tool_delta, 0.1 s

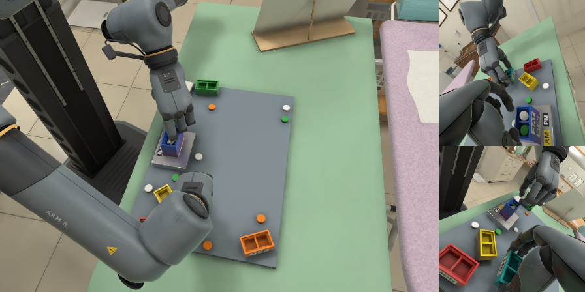R -68 616 263, 2 100 -1, 8 0 100, 52, tips 16 14 123, 27 82 125, 6 82 124, -13 42 58. L -112 577 436, 1 100 2, -39 -2 92, 15, tips 17 -25 108, 26 -68 109, 6 -44 74, -13 -40 66. Base. Camera 674, -2 83 55, 100 2 0

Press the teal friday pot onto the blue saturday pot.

R508527465500500504485t505539489i498478496m500479495r500500499 L465536495501501514499t500501500i500499500m500500499r500500500 B500500500
